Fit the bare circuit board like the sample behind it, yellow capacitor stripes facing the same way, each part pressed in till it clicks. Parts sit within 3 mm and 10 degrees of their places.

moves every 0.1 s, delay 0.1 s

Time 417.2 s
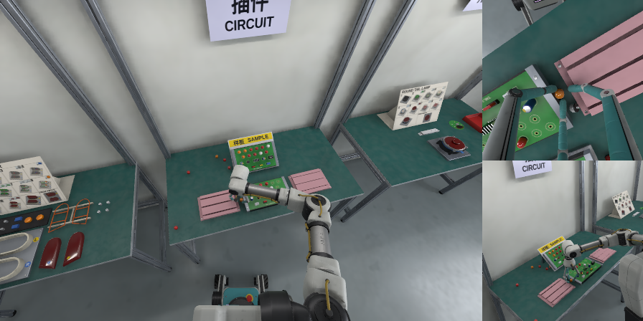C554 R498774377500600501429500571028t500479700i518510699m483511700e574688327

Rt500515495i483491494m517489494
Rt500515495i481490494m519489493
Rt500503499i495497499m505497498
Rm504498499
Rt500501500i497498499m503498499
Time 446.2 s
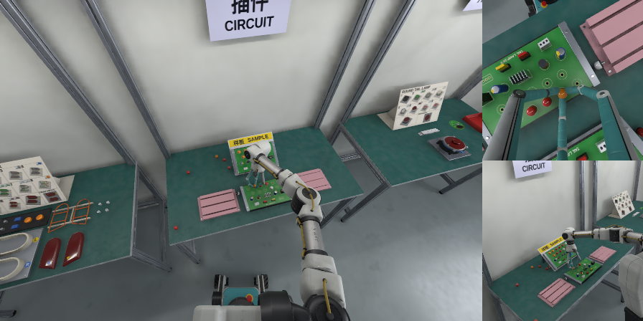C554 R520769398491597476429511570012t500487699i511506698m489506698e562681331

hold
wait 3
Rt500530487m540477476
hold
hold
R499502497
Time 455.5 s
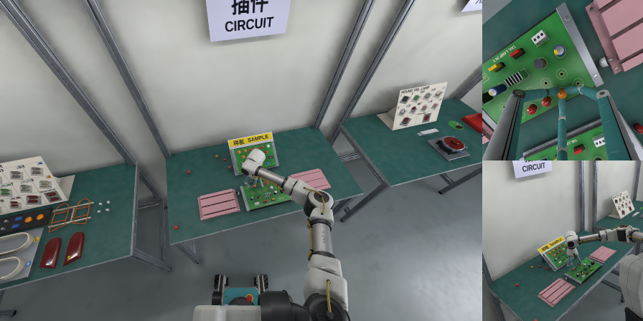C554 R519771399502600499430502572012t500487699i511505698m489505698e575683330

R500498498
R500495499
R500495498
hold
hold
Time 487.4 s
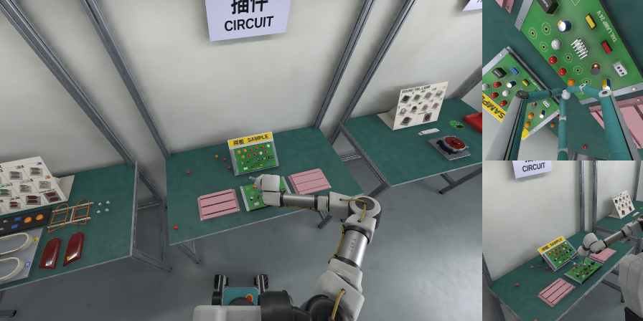C554 R524756396485587547416514447013t500493699i515508699m487508699e608667314

R535498512485511513500
R534497513485511512500
R534498512484512512500
R533499512484512511500i490497497
R534500512484512511500m508496497
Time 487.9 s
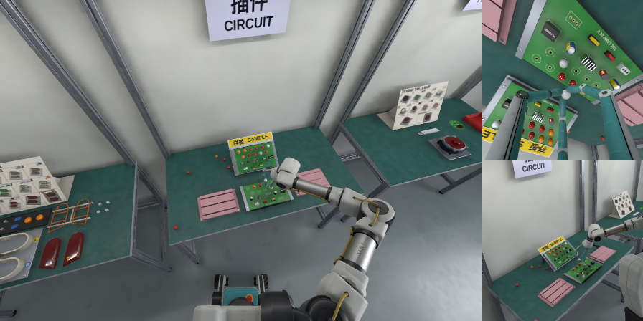C554 R539756401474592529408486462013t500493699i515508699m487508699e613664310

R534502511483511510500t501503499
R533503512483511510500e487504511
R532505512483511509500
R530508511483511508500m509497497
R523511508485510507500
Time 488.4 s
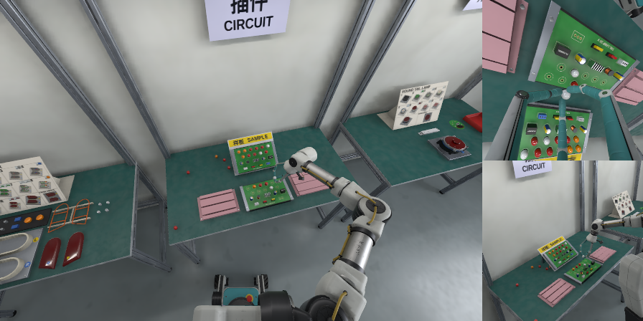C554 R553757406462592511408464485013t500493699i515508699m487507699e609664313

R515514504489507505500
R507510501494504502500
hold
hold
hold
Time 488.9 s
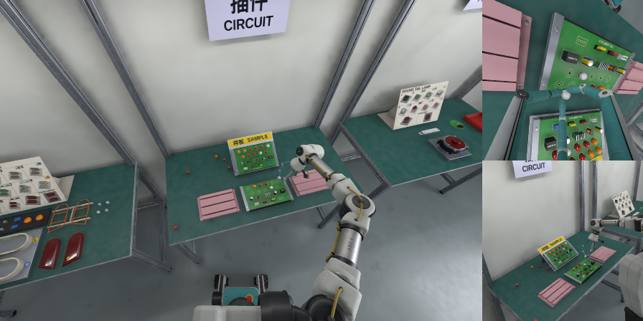C554 R560762407456590501410456501013t500493699i515508699m487507699e602669318

hold
hold
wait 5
R497503499500500493500
R495509499501500487500t501502499i491496497m509498497
R493512499501500485500
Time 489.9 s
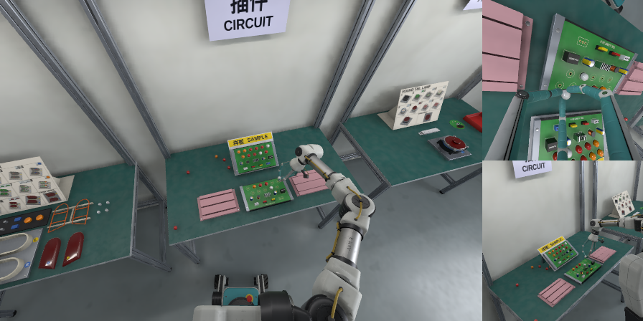C554 R560763407460592501408460501013t500493699i515508699m487507699e601669318

R495512499501500487500
R497508499e491498505
Ri490497497
hold
hold
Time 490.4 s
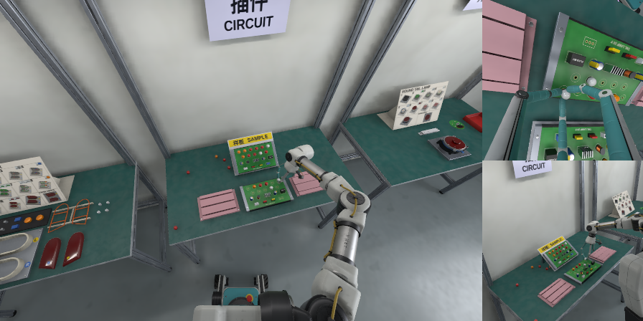C554 R560768408473596502404473500013t500493698i515508699m487508699e599667320

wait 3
R499500499
R499501500
R499502500
R499502499
Ri490498497
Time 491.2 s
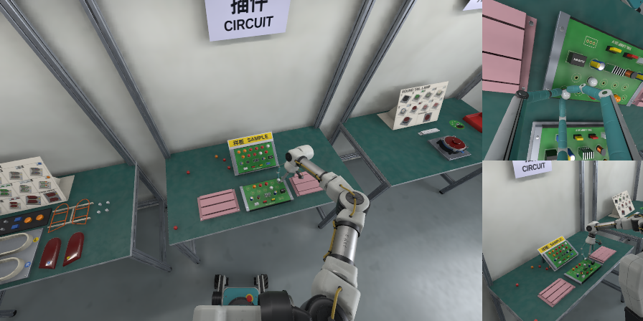C554 R560769408473596502404473500013t500493698i515508699m487508699e598668321

R499501498
R499501499
R499501499i491497497
hold
hold
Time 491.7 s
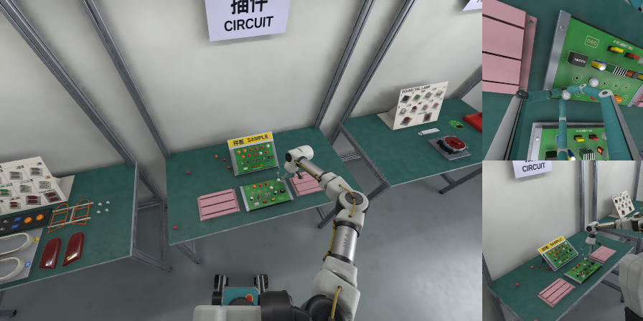C554 R560769408473596502404473500013t500493698i515509699m487508699e598668321

hold
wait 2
R499499498
R499497498
R499496498
R499496499i490497497
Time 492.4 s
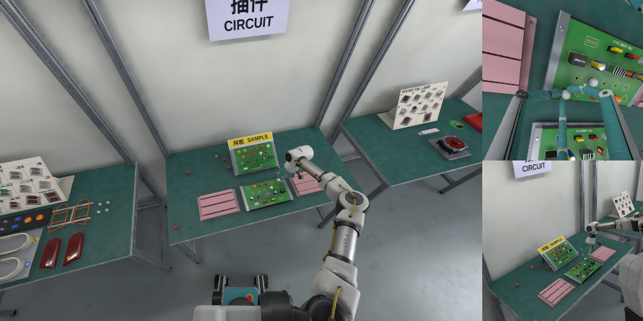C554 R560769408473596502404473500013t500493698i515508699m487508699e598668321

R499496498
hold
R499499498
R499500498
R499501499
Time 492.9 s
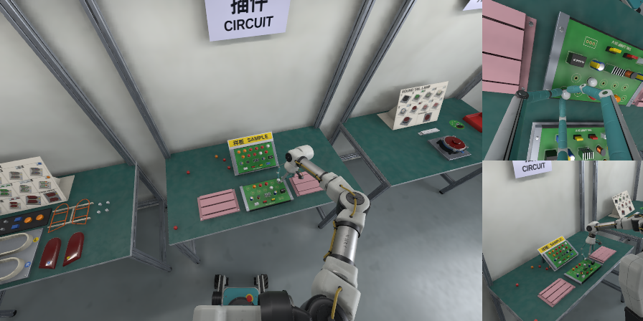C554 R560769408473596502404473500013t500493698i515508699m487508699e599668320

R499501499
R499501499
R499501498
hold
hold
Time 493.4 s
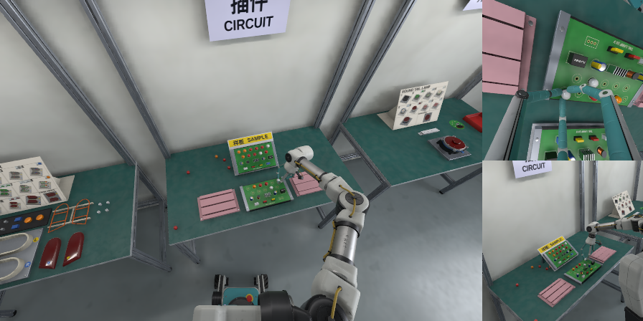C554 R560770408473596502404473500013t500493698i515508699m487508699e598669320

hold
hold
hold
R499499499
R499500499
R499501499
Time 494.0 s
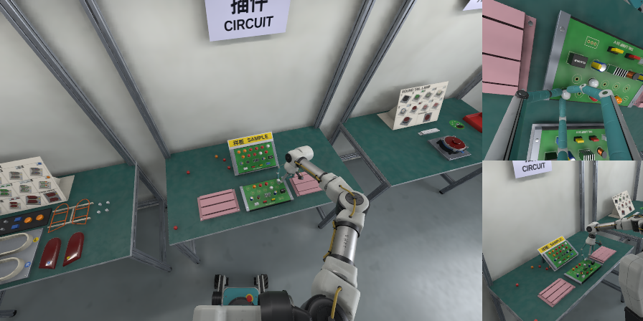C554 R560770408473596502404473500013t500493698i515508699m487508699e598669320

hold
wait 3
Rt500501500i495499499m505499499
Rt500501500i500500501m500500501
Rt500499500i501501500m499501500
Rt500498500i501501500m499501500
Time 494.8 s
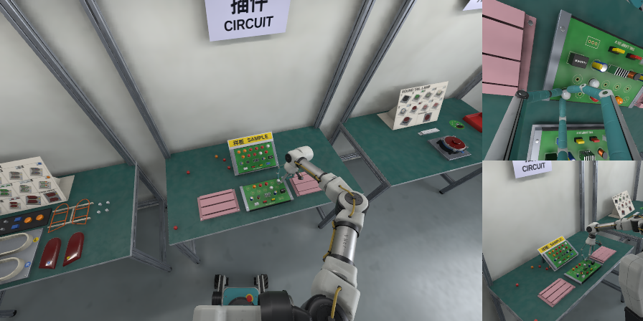C554 R560770408473596502404473500014t500493698i515509699m486508699e598669321

Rt500497500i502501499m498501499
Rt500497500i502501500m498501500
Rt500496500i503502500m497502500
Rt500496500i501501500m499501500
Rt500496500i499500500m501500500
